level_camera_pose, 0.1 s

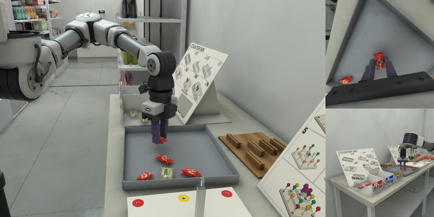R -3 352 700, 0 100 1, 60 0 80, 27. Base. Camera 1247, 1 35 94, 100 -2 0
R499588425500600501560500580027 B500500500

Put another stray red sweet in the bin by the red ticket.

R498578432499600500563501578024
